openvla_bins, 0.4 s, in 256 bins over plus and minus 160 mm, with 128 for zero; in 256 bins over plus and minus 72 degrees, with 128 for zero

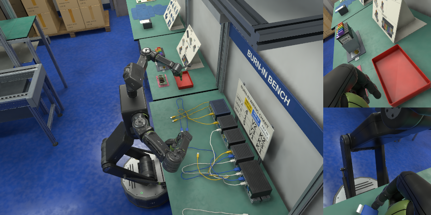R 45 319 1738, -11 85 52, -78 -40 48, 8, tips 16 28 125, 16 58 126, 7 45 63, -10 43 56, -22 42 51. L 163 -252 2121, 24 66 71, 18 69 -70, 11, tips 15 -28 125, 15 -66 125, 6 -43 74, -10 -40 66, -21 -39 60. Base. Camera 1498, -8 -71 -70

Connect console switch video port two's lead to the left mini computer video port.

127 110 111 128 128 128 1 127 128 127 128 127 127 128 128 128 128 128 128 128 128 128 128 128 128 128 128 128 30 128 128 128 128 128 128 128 128 128 128 128 128 128 128 128 128 128 128
